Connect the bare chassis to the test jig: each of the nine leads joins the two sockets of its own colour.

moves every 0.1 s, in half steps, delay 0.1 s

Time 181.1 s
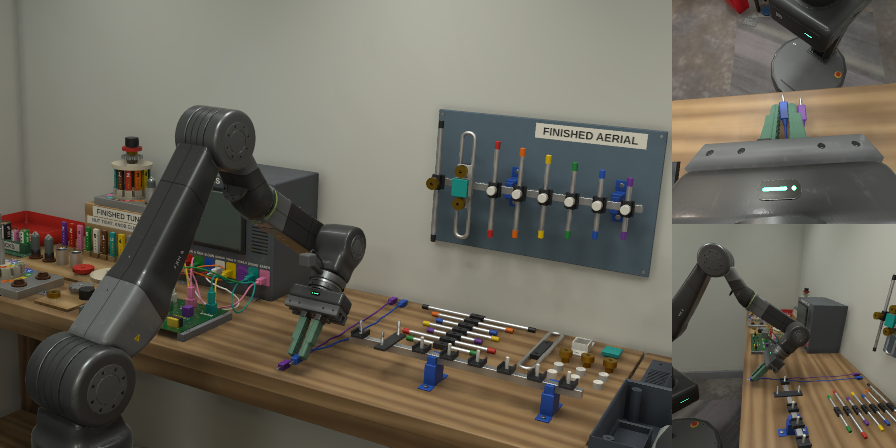C514 R489649621468577445413500549012e450549601

R505376507526502485500
R505376509528502485500
R505376509528500485500
R505376509528500485500
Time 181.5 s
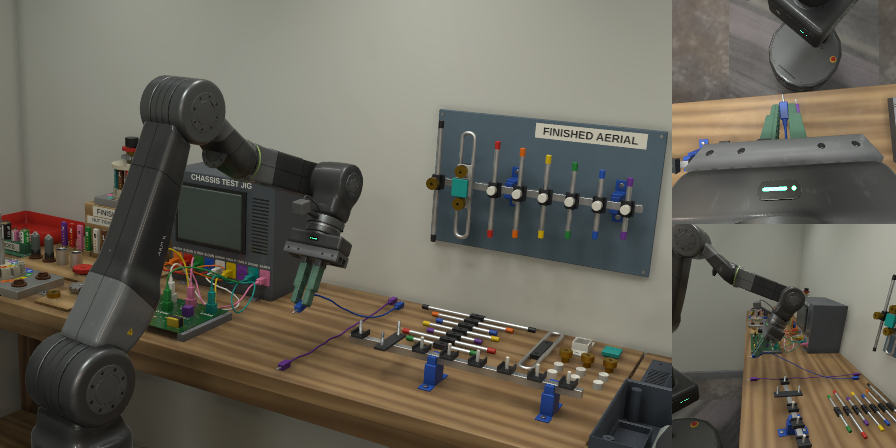C514 R490622623477590462414499551012e438537584

R505376509528500485500
R505378509528500483500
R503386512526500483500
R497398512524500485500
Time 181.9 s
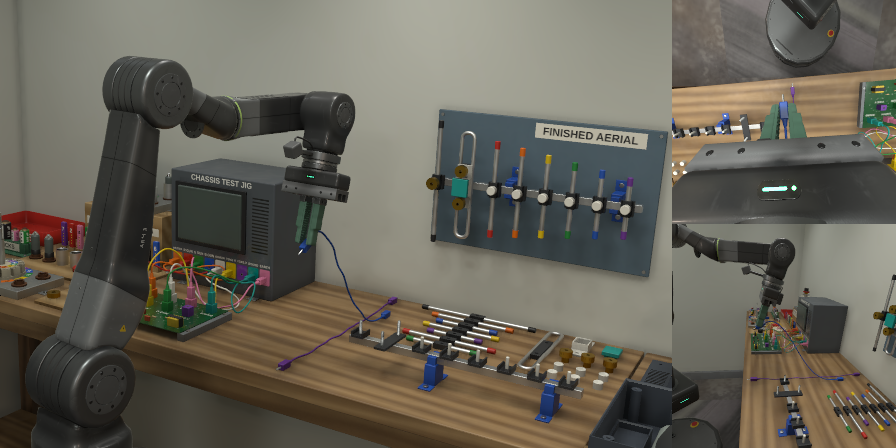C514 R491598625487597479414499550012e431533574

R484414520521498487500
R473426527517498488500
R464442533515500490500
R458454533511500493500
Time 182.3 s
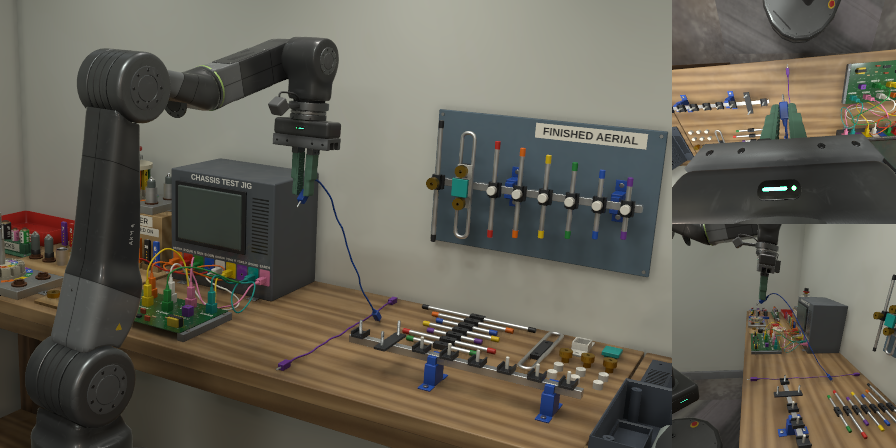C514 R487577630499600496413501550012e423530566

R442464541509498495500
R429476551508498497500
R425484549508500497500
R433488546
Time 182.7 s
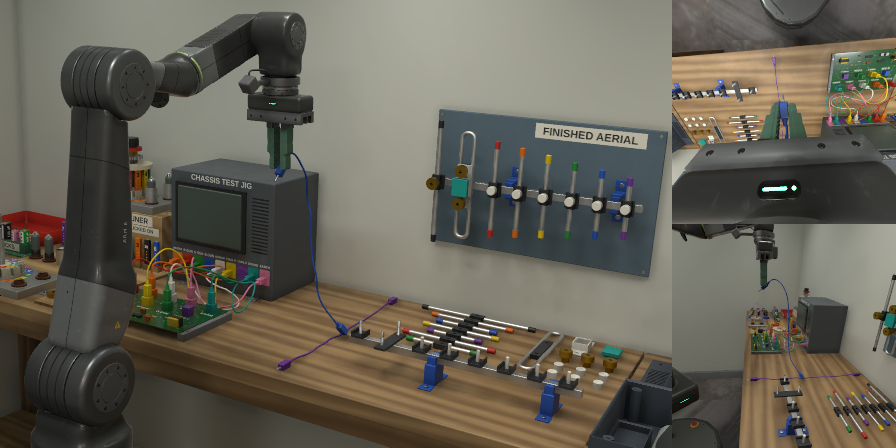C514 R474569640503600503413501549012e419529565

R442492539504500500500
R448498536504500498500
R433504544505504493500
R414516559507508489500
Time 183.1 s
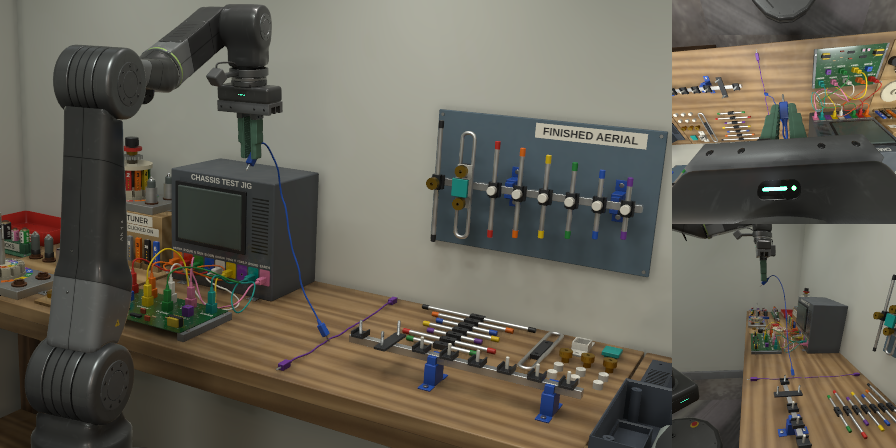C514 R463568647505600505413502549012e417529565

R409538565508512481500
R415558563509516473500
R424574555514516466500
R432586552518512464500
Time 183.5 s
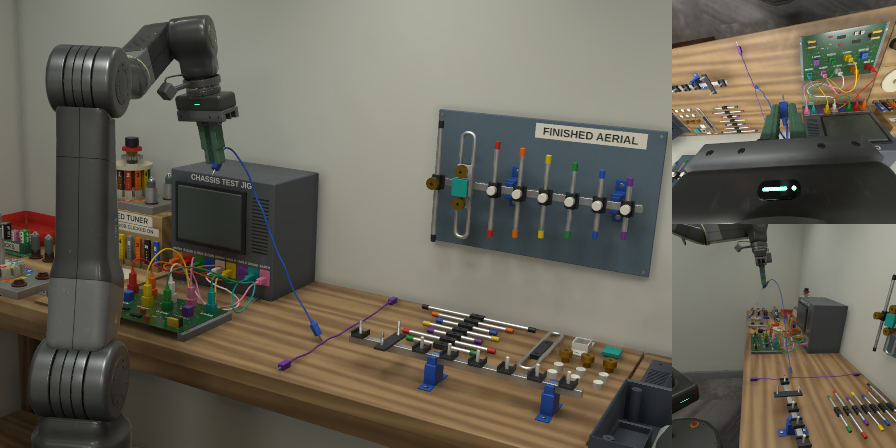C514 R443577662523597510420513559012e411529567

R433590550522506465500
R434592552524502467500
R434590552529496470500
R432592554529490474500
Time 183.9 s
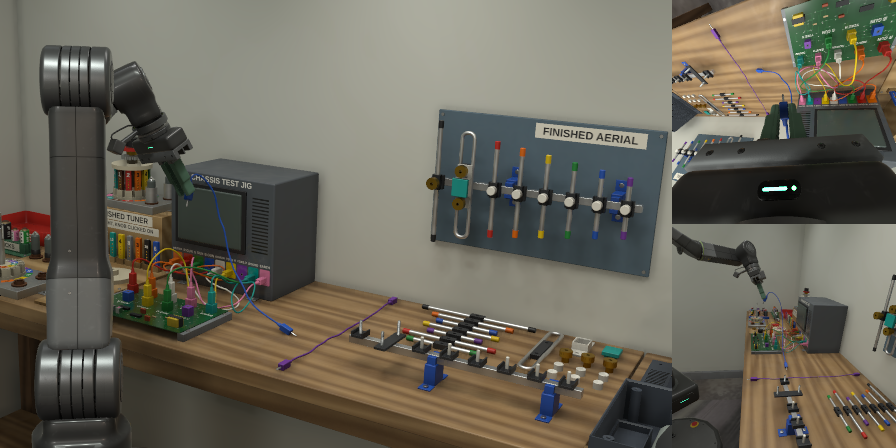C514 R428596674548585523428523565012e406530571

R430592553530486482500
R428594555531482490500
R426594555530480498500
R426594553527478505500
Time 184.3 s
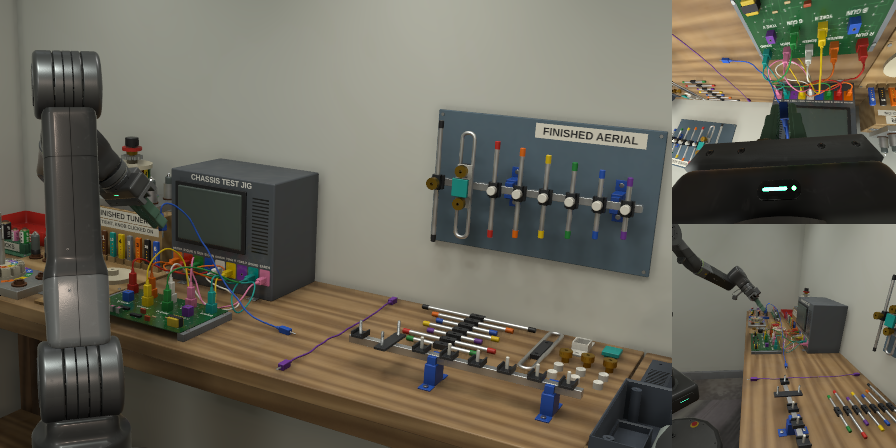C514 R414613684554572543424519562012e401532578

R428592551522480512500
R435588544516482516500
R457576529510486513500
R480560515505492507500
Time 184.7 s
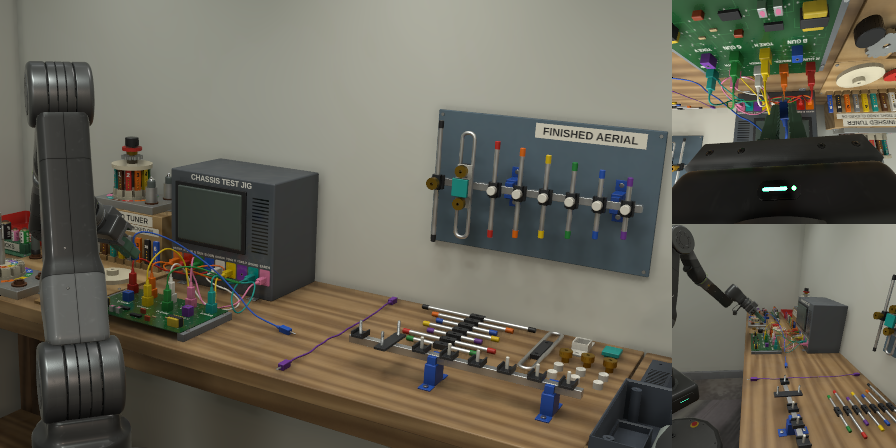C514 R396634696540567562415503552012e394539593

R497544506502498504500
R502532502
R504518500500500502500
hold
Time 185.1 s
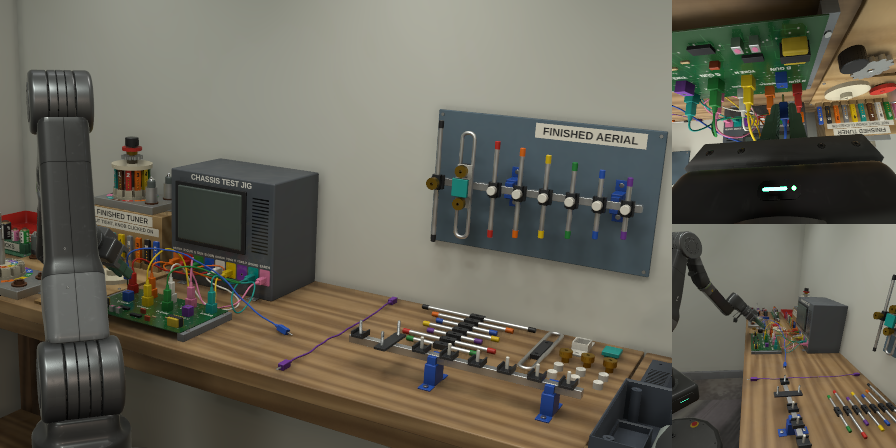C514 R395643697538567564413500550012e393541598

hold
hold
hold
hold
hold
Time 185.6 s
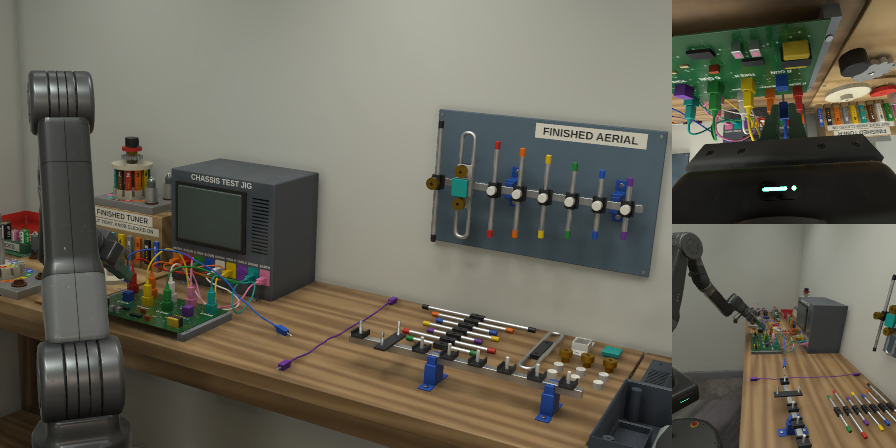C514 R395643697537567564413500550012e393541598

hold
R502500500
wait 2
R502502498
hold
R502506498
R500510498502500500500
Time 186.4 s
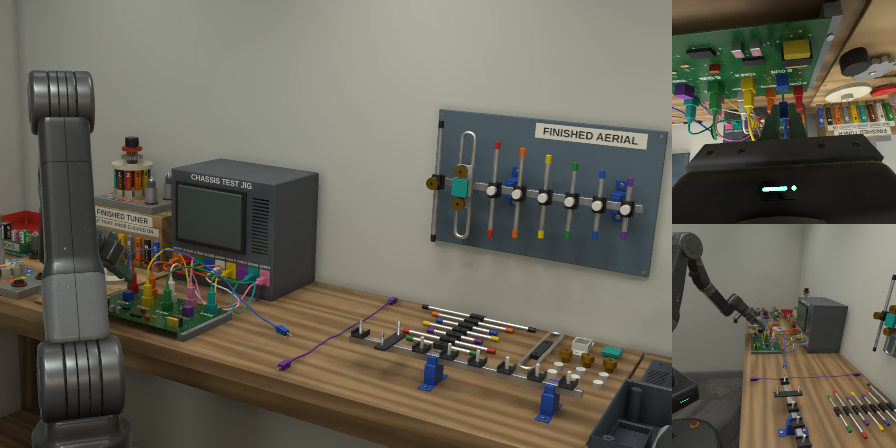C514 R395643697537567564413500550012e393541598

R500514498
R502514500
R502512500
R502512498
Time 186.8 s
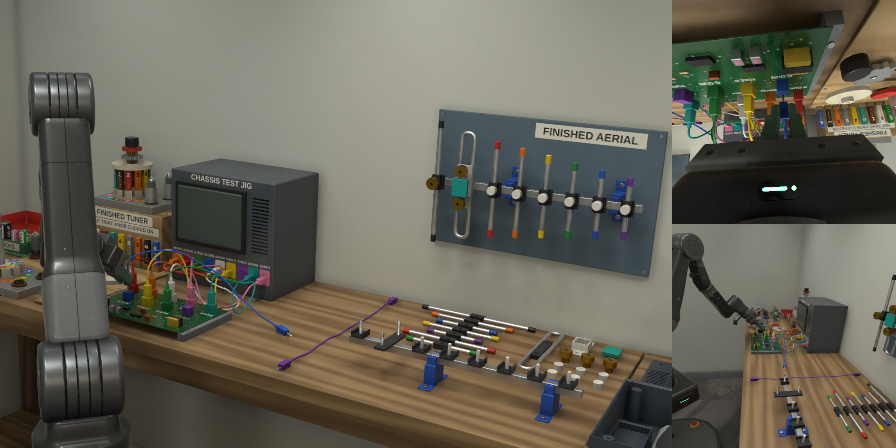C514 R395645697537566565413500550012e393542599

R502514498
R502516498
R502518498
R502518498
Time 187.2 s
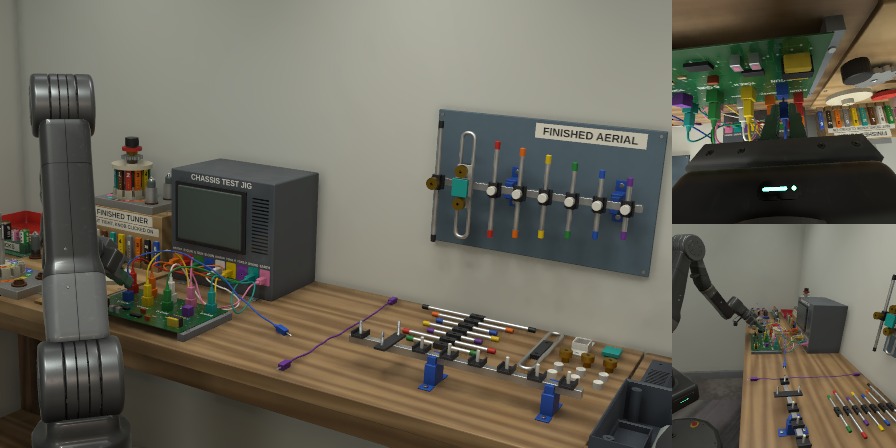C514 R395647697537566565413499550012e393543600

R502522498496500502500
R502526498494500503500
R502530498492500503500
R502532498
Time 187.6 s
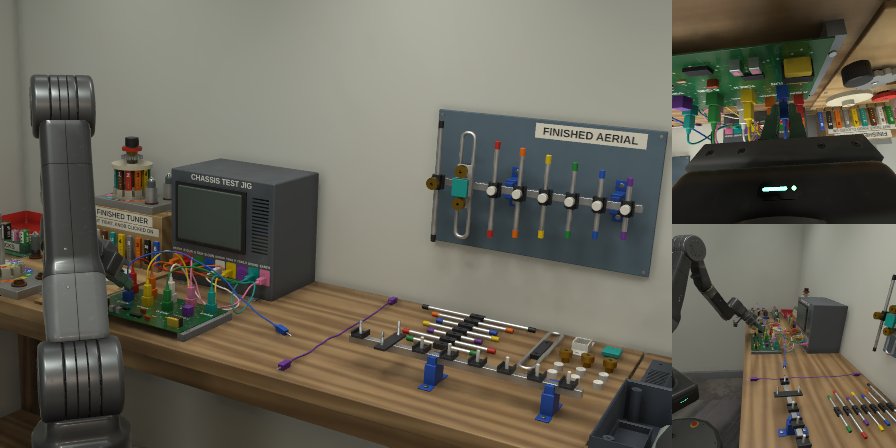C514 R395648697537566565414499550012e393543602

R502532498492500503500
R500502500500500500500
hold
hold
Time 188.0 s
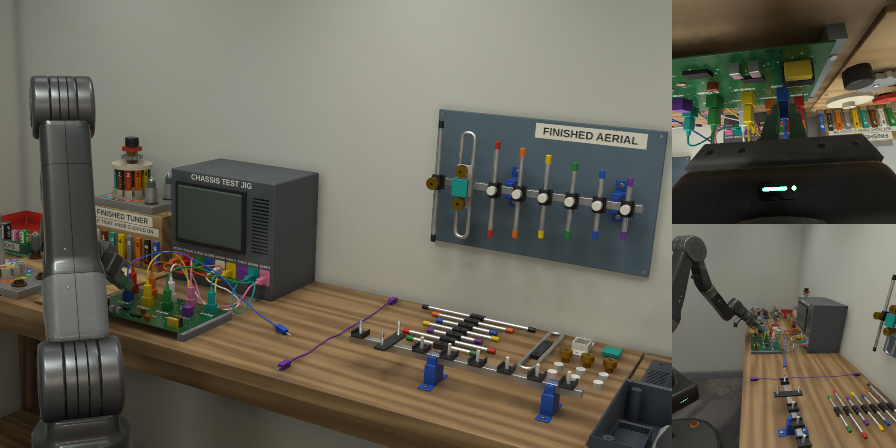C514 R395649697538566565414499550012e393543602

hold
hold
hold
R500500498498498500500
R500498498
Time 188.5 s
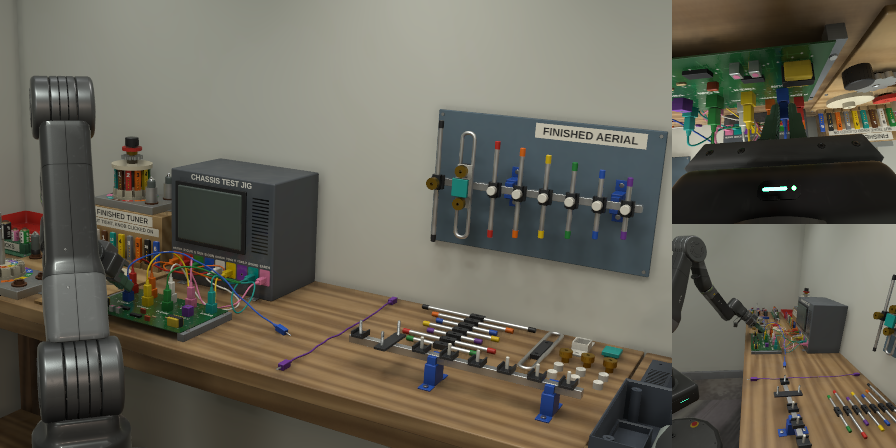C514 R395649697538566565413500550012e393543601

hold
hold
R500500498
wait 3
R500500498500500500510
R500500498500500500509
hold
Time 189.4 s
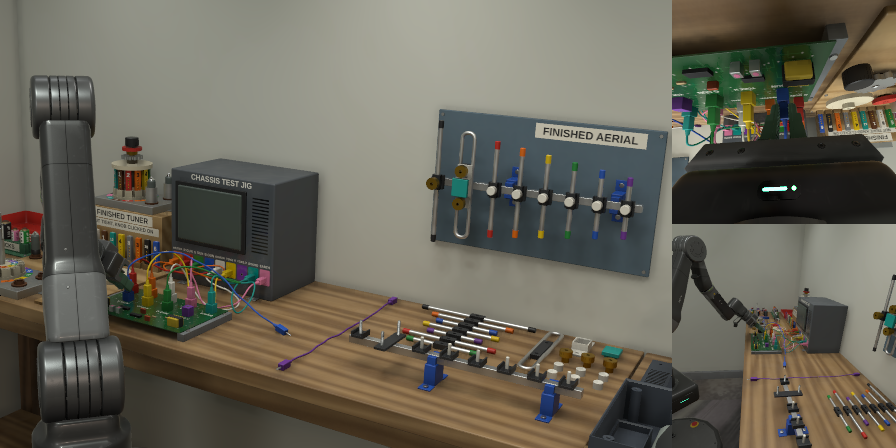C514 R395649697537567565413500550012e393543601

hold
R502502498
hold
R499492492
R491464477
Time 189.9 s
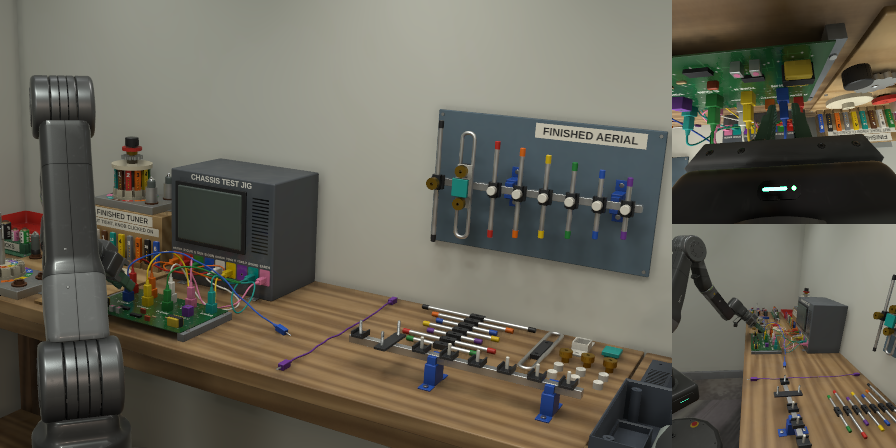C514 R395648697537567565413500550021e393543601

R492430469
R511398475500500498500
R538388483493500491500
R567402486479496474500
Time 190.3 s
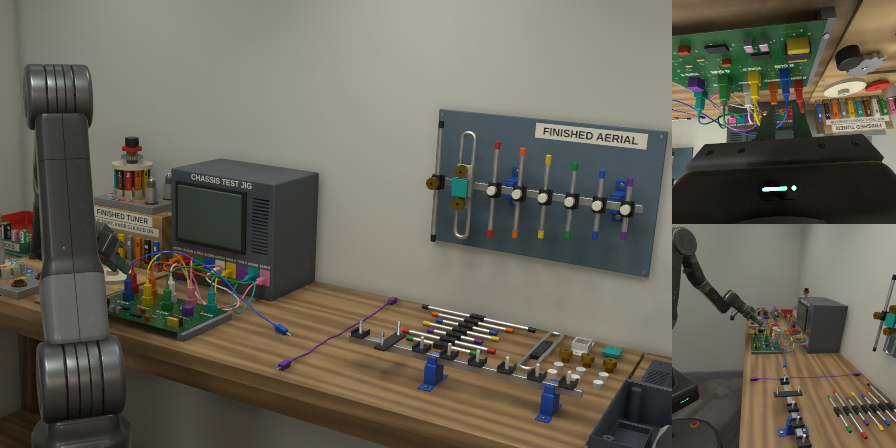C514 R396631692538566564413501550021e397535585

R587428486463490458500
R597460482448488450500
R598484480438486449500
R598498480430486454500
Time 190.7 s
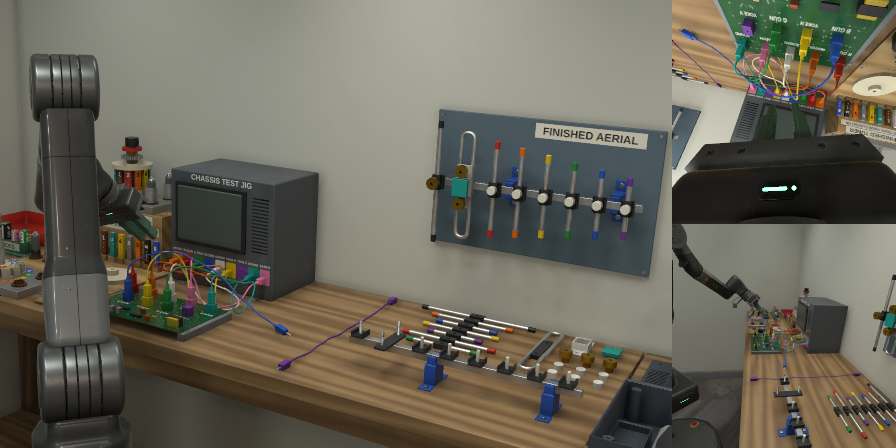C514 R412618689552569551415535539021e400534582

R596502480425488463500
R592504479420488473500
R590504477417486484500
R590504477419486494500
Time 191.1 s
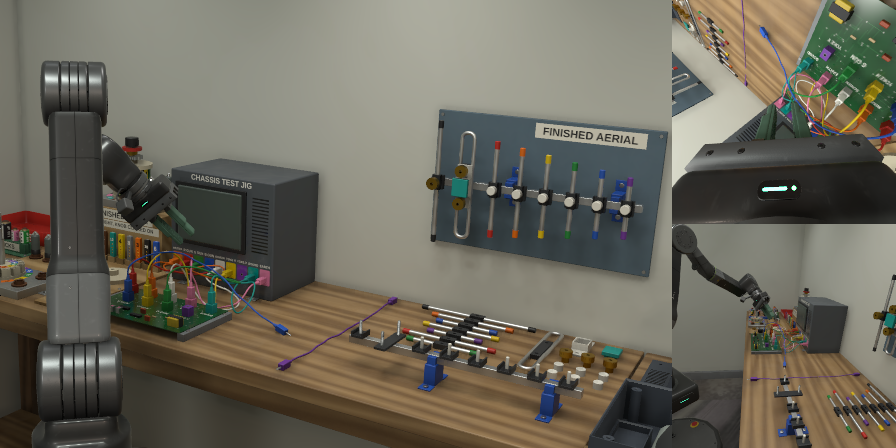C514 R434617684568573513427569495021e402539595

R588506477420488505500
R584506478421486515500
R584510478422484525500
R584520478428484537500
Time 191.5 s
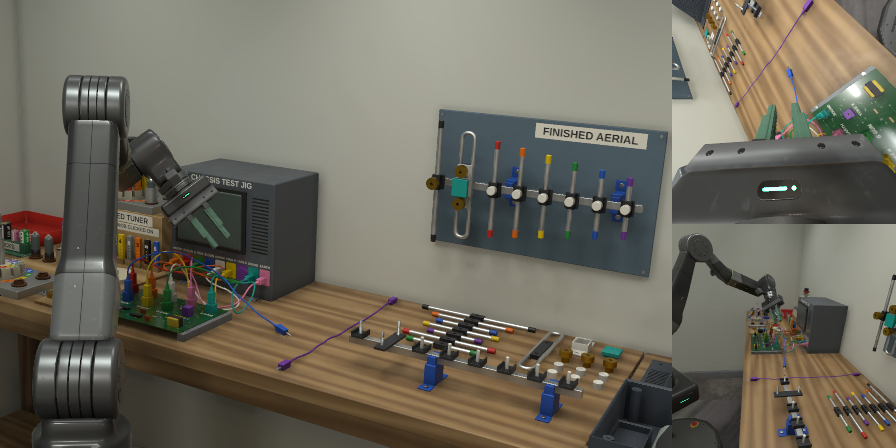C514 R450618680564574481427552456021e407544606

R582544480438486540500
R575578485455488531500
R561604489474492521500
R543612493
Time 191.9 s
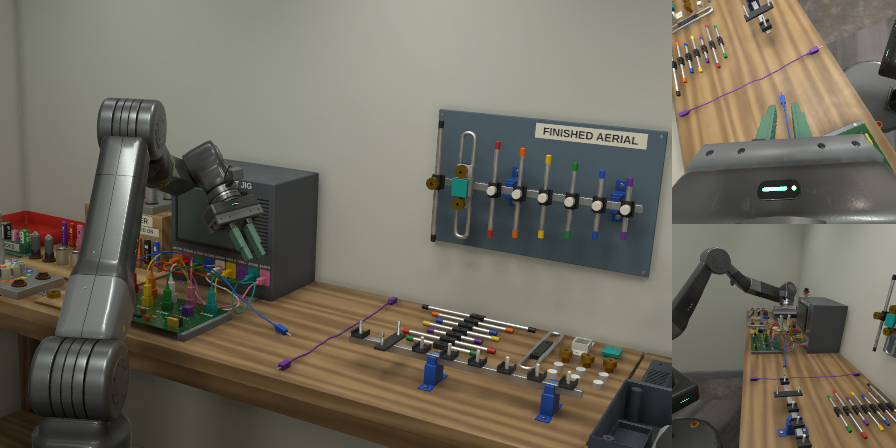C514 R469630676547574451426503433021e420557623

R526600495498498502500
R512574497
R504544498
R500520498502500500500
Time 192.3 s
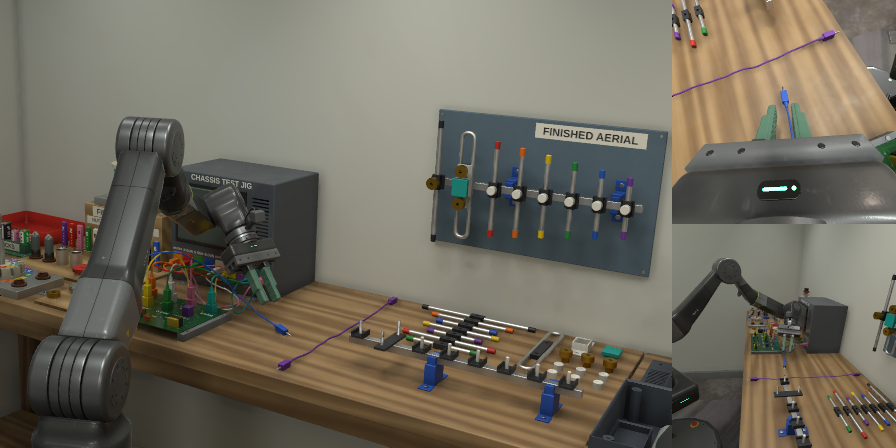C514 R474648675545574450426499432021e423562628

hold
R500500500
hold
hold
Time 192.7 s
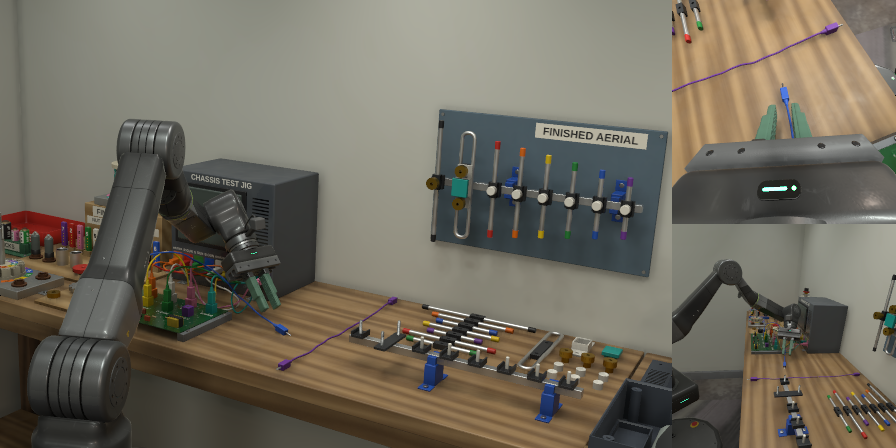C514 R474650675545574450426500432021e423563628

hold
R519514476511486511500
R535526456521476522500
R531530458516482516500
R517532478
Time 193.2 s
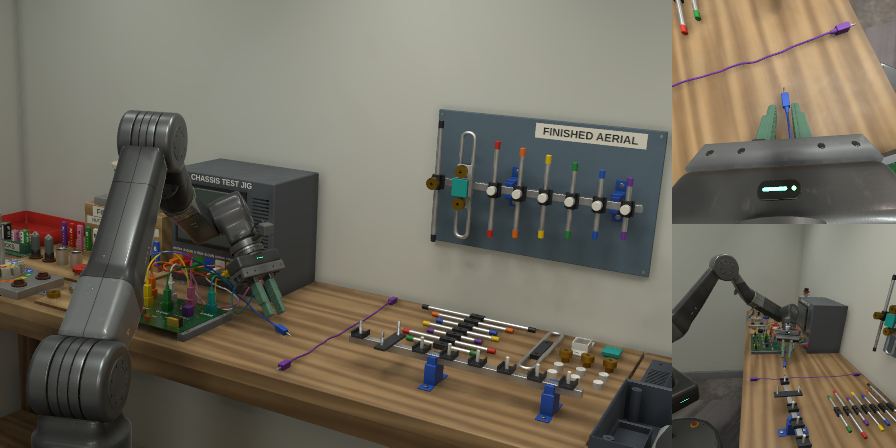C514 R478653671543581460433500426021e425557622

R509526491
R505514495
R502506496
R500502498502500502479
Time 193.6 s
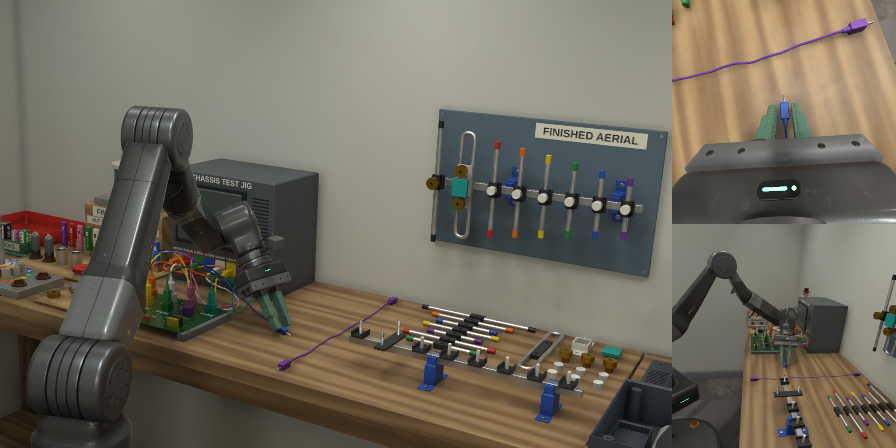C514 R480658668543583463435500424021e427556621

hold
R500502498500500500500
hold
hold
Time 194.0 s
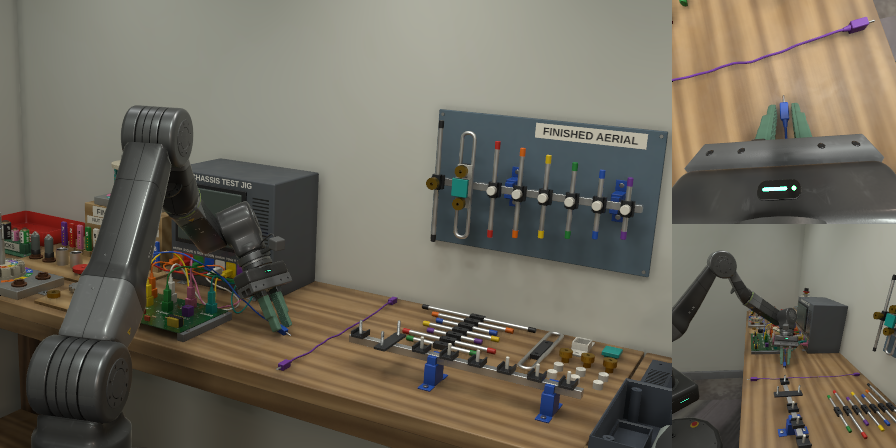C514 R480658668542583464435500424013e427556621

hold
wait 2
R500472504502488502500
R499446512504474503500
R491438525506452503500
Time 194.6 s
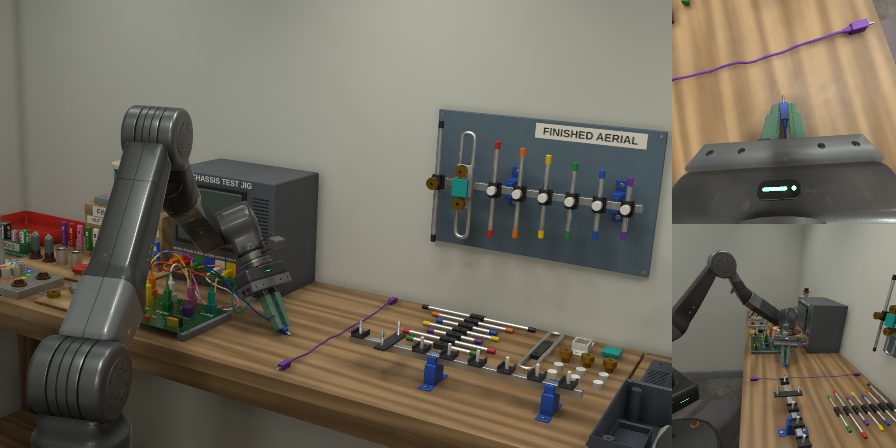C514 R480654669544584467440500420012e426553617

R483448540508432503500
R478448549508422501500
R478448551506422497500
R474450551505422493500
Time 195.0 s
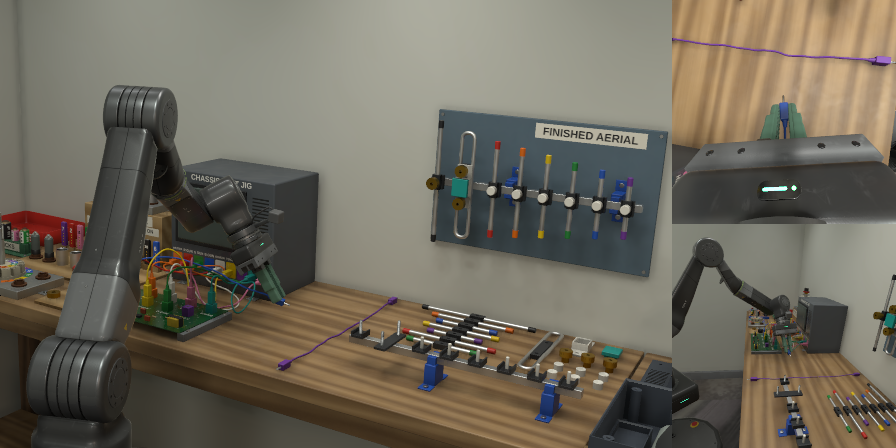C514 R477642678552585496485504401012e421544605

R468450554505420489500
R461452559505420487500
R448456569504422485500
R431468579504428483500
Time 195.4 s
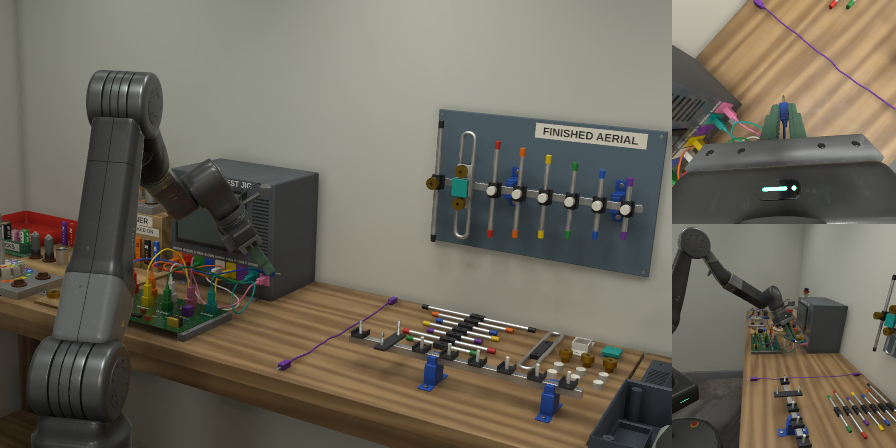C514 R469631690551581529543505410012e417539597

R415482585502436486500
R405498586501448490500
R401508584501462494500
R399498579504470498500
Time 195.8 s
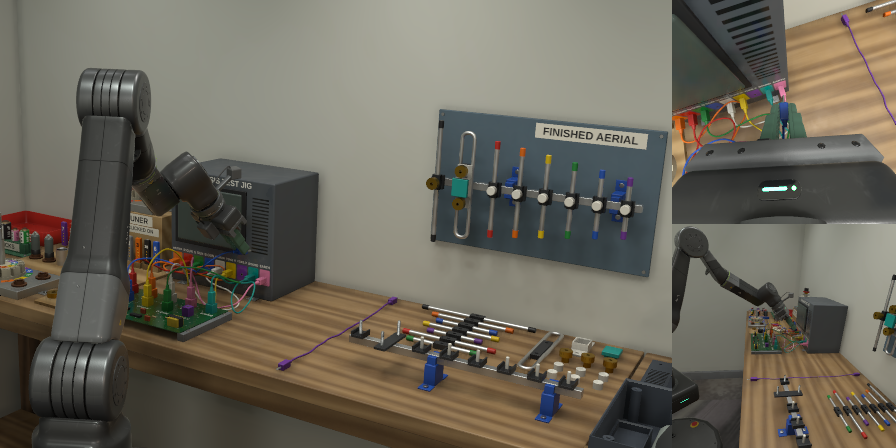C514 R451628709541576551577500437012e412541601

R405474568504474498500
R429432543502484500500
R452416522500492500500
R464476518
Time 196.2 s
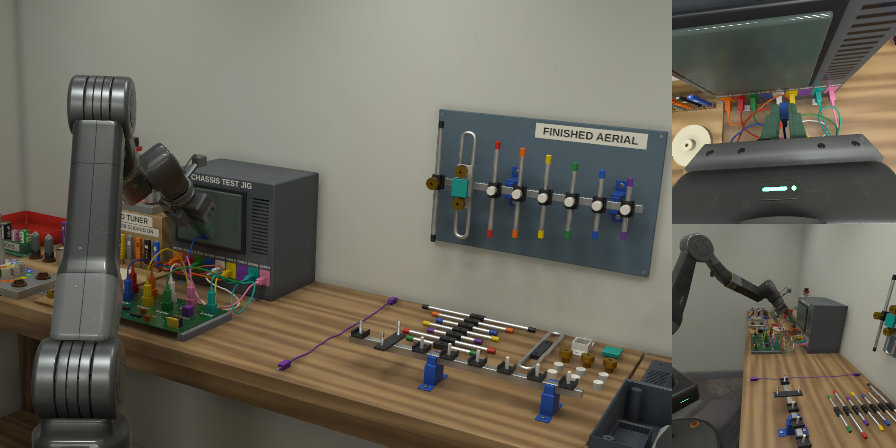C514 R433619721534574558586500449012e407542602

R469564528
R481616530
R495622523
R506602519
